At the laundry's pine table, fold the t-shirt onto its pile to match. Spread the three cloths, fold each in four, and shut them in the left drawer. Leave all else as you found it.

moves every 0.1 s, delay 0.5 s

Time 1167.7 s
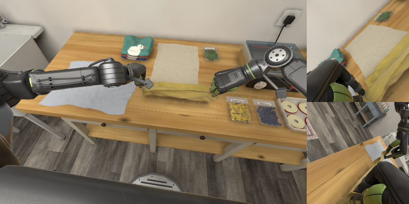C557 R562622333488597520403492477000t514539626i517550625m507545563r490543556l478542551e619577262 L487622347506599513463514408000t513462625i518450625m507455564r490457556l478458551e399573299 E508556

R495520478495500498500 L495521479498500501500
R495519479496500498500 L496520479498500500500
R495518481497500499500 L496518481498500501500
R495515483497500499500 L496515484498500501500e501504499
R497511488498500499500 L497511488
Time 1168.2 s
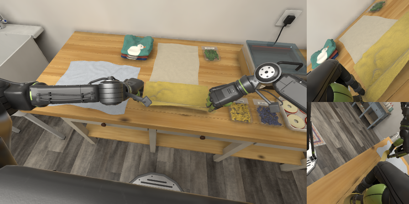C557 R559633322490599511403493477000t514539626i517550625m507545563r490543556l478542551e621579258 L484633336503600509465510407000t514462625i518450625m507455564r490457556l478458551e397578295 E508556

R498507492498500499500 L498508492
R499504495
L499502498
hold
hold
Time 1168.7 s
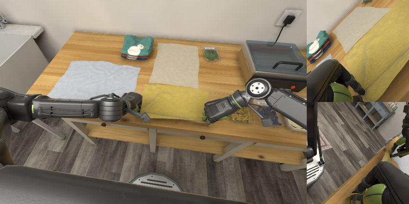C557 R557643312493600504403494477000t514539626i517550625m507545563r490543556l478542551e621582255 L482642326502600505465506407000t514462625i518450625m507455564r490457556l478458551e395583292 E508556

hold
hold
hold
L500501498
R499501499
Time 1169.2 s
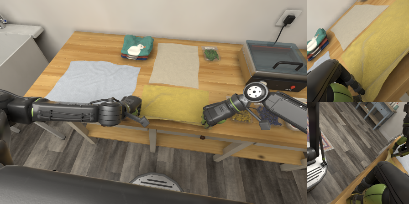C557 R556645310494600502403495477000t514539626i517550625m507545563r490543556l478542551e621582254 L482644324502600505465505407000t514462625i518450625m507455564r490457556l478458551e395584291 E508556

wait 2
R500500498
Rt503521492i503483493m500500501 Lt502490497i500509496r500500501l501501501
Rt502509496i501495497m500499504r500500503l500500501 Lt502498498i499500499m500501504r500502503
Rt502494498i499510500m500498508r501498508l501498506 Lt502507499i498489500m500502508r500501505l500501504
Rt501489498i497520501m500500506r500498506l501498507 Lt502511500i498484500m500501509r500502507l500502505
Rt502488498i498519499m500500506 Lt502511500i498485500l500501504
Rt501492500i499510499m500500502r500500502l500499503 Lt501506500i499492500r500501505
Ri500501500m500500502r500500502 Lt500502500r500500502l501500502
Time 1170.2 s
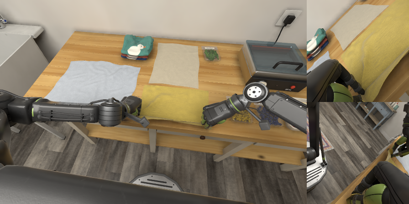C557 R556645310494600502403495477000t514539626i517550625m507545563r490543556l478542551e621583254 L482645324502600505465505407000t513462625i517449625m507455564r490457557l478459551e395584291 E508556

Rt500500501m500500502r500500502
Rt500506500i500498500 Ll500500502
Rt500512498i501493498m500500499r500500499l501501498
Rt500512497i501492498m500500497r500500497 Ll500500501
Rt500505499i500496499m500500497l501500497
